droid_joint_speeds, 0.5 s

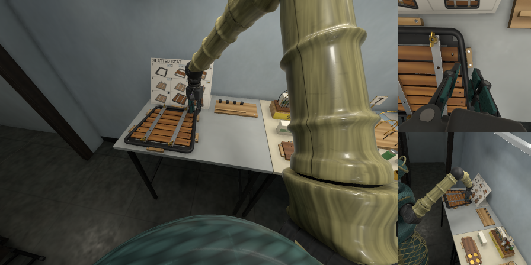R joints 136 12 12 96 -24 -45 63, 796 -219 86, 0 1 -100, -70 -71 0, 29. Torso joints 563. Base. Head -18 45. Camera 127 -26 594, 67 -22 -71, -31 -95 0

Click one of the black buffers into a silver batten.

[-0.16, 0.33, -0.03, -0.41, -0.15, -0.26, -0.63, 0.70, -0.002, 0.000, 0.000, 0.000, 0.00, 0.00]
